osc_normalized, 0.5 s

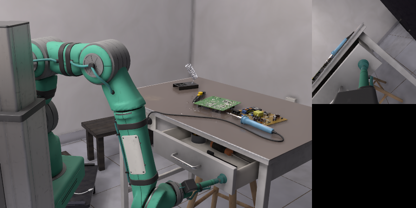R 142 -583 23, 70 -70 -13, -60 -48 -63, 0. Camera -894 -480 604, 95 11 -31, 12 -99 1

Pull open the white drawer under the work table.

[-0.339, 0.340, 0.002, 0.000, 0.000, 0.000, 1.00]
